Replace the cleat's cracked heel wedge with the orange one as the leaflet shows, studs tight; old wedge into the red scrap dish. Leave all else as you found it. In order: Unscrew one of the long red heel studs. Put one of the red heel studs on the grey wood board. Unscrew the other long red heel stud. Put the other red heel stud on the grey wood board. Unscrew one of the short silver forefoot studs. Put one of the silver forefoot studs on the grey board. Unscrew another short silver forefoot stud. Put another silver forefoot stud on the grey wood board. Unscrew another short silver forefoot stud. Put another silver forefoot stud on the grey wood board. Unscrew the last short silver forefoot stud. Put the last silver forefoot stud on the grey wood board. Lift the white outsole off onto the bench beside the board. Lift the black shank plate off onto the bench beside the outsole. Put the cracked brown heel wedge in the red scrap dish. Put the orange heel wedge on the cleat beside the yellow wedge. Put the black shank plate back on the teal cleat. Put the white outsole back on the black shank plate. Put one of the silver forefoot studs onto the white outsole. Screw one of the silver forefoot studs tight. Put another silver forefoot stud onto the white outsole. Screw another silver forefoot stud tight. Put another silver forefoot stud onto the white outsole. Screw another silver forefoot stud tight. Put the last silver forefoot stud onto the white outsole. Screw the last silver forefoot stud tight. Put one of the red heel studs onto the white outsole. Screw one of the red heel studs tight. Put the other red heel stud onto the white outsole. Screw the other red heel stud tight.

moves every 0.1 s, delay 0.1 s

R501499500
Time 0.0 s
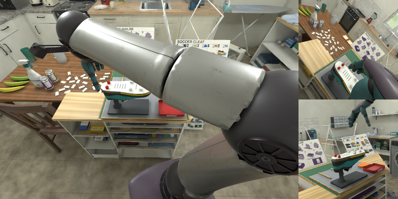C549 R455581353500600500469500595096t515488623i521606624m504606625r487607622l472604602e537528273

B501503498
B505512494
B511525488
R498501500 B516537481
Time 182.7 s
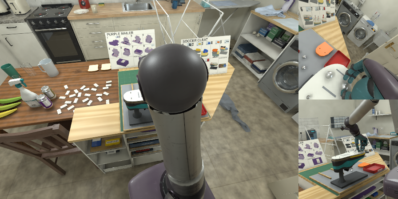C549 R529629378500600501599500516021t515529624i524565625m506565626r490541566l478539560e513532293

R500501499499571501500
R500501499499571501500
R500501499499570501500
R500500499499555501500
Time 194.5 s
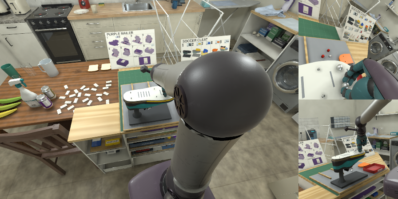C549 R528630379499600499554501584010t516533624i524558625m506558625r490541558l479540553e525529282

R501500498501466500500t498509497i499495498r500501498l500501499
R501500498501469500500
R502499498501472500500
R502499499501474500500
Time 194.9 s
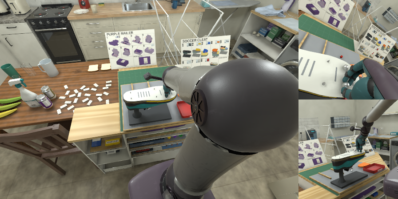C549 R528630378499600499518501598010t516534624i524558625m506559626r490542556l479541551e530528278

R502500499500475500500t497508498r499501499l500501499
R502500499500475500500
R502500499500474501500
R502500499500471501500
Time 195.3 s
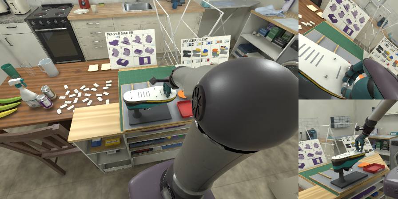C549 R528630378500600499490501599010t515534624i524558625m506559626r490543556l478542551e530528278

R502500499500466501500
R501499499501462501500
R502499499501456502500
R502499499501446502500
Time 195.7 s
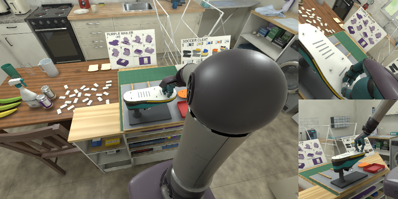C549 R529630378501600499454501589010t515534624i524558625m506559626r490543555l478542551e529529283

R502500499501437502500
R502500499500431502500t498509497i499495499m500492496
R502500499500429502500
R502500500500428501500
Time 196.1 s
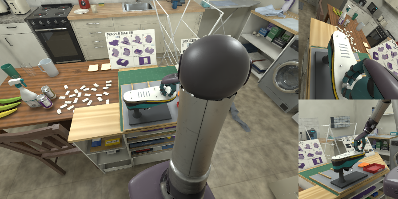C549 R528630378501600500408501539010t515533624i524557625m506559625r490543555l478542551e529531298

R502500499499428501500e502524555
R502500499499428501500
R502499500499428501500
R502499500499428501500
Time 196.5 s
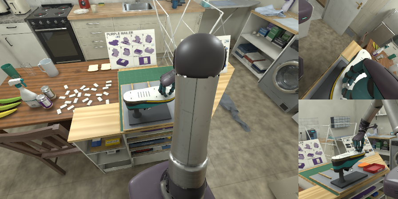C549 R529630378500600501413501451010t514532624i524556625m506558625r490543555l478542551e529540318

R502499500499436501500e491517526
R501499500499457500500
hold
R501499500499492500500t501511497i499498499m500493497
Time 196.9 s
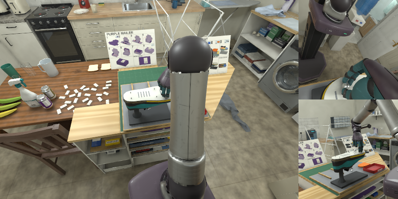C549 R529630378499600501450500413010t513533624i524556625m506559625r490543555l478542551e528543324

Rt501509497
Rt500507498i500499500m500494498
Rt500507498
R501499499r500500501l500500501
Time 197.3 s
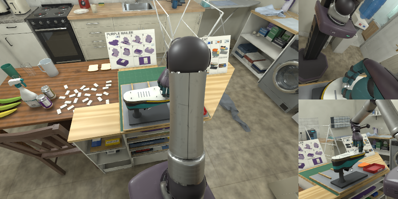C549 R529630378499600500454500411011t514533624i524558625m506559626r490543555l478542551e527544325

R501498499i499498499
R501497499
R500495499
R501489499500504500500
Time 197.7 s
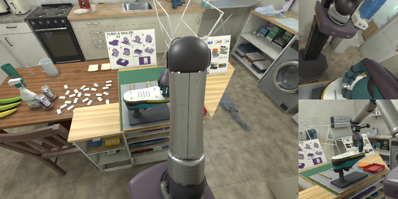C549 R529629378499600500454500411011t514533624i523557625m506559626r490543556l478542551e527544325

R501483500500508500500
R505480510500518500500
R510481524500527500500
R518487544500538500500
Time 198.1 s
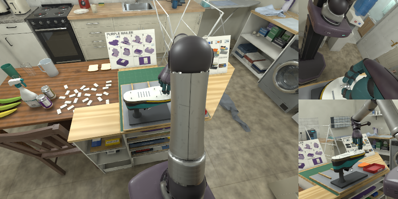C549 R530624380499600500444500417011t514533624i523557625m506559626r490543557l478542551e528543324

R524494562500546500500t501508498m500493497
R528508571500550500500t501509497i500497499
R529522573500549500500t501511497m499492497
R525543563500541500500r500501499l501500499e519540538
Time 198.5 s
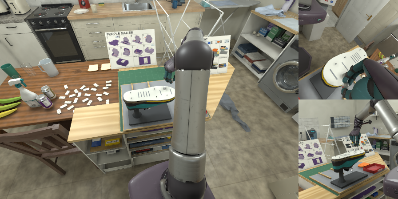C549 R537623399500600499411500454011t515533624i524557625m507559626r490543557l478542551e533550332

R520561549501531500500i499497499e514540535
R513576533501519500500t500510497m500492496e509539531
R508585520501510500500e507540528
R505587511e507541526
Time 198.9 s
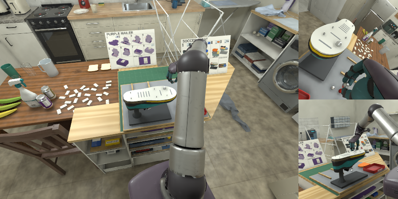C549 R543646416500600499401499487010t515533624i523557625m506558625r490543556l478542551e539566346

R503587507501502500500e507543524
R502576504e506540521
R500564502e505535516
R500546500e503526511
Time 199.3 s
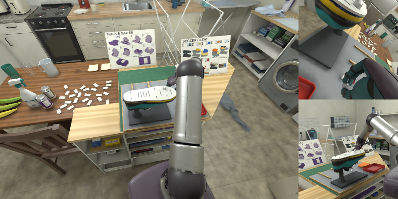C549 R544670418499600499401499489010t515533624i523557625m506558625r490543556l478542551e541577352

R500532499
R500518499t499507498i500499500m500494498
hold
R500502499501500500500l500500501
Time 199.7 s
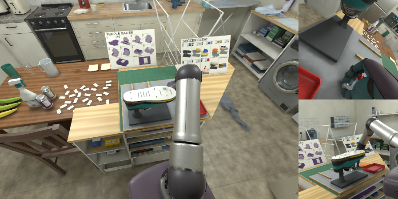C549 R544680418499600499401499489011t515532624i524558625m506558626r490543556l478542551e542584355

Ri499498499m500494497
hold
hold
hold
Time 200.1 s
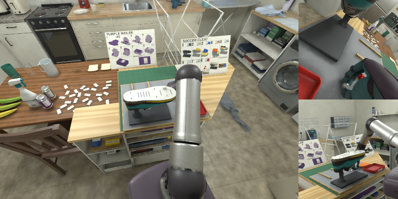C549 R544681418499600500401499489011t515532624i523558625m507558626r490543556l478542551e542584355

hold
R499499499
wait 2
Rt500505499i500499500m499496498
R499498499t500501500i500499500m500499500
Rt500498500i500502500m500502500
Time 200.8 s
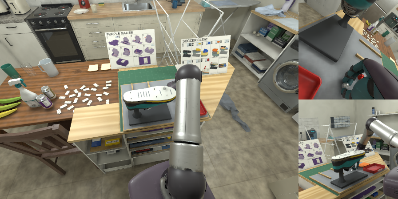C549 R544681418499600500401499489011t515532624i523558625m506559626r490543556l478542551e542584355

Rt500496500i500504500m501504500
Rt500493500i500509500m500510500r500499501l500499501
Rt500493500i500509501m500509500r500500503l500500503
Rt500497500i500506500m499506500r500499504l501498505
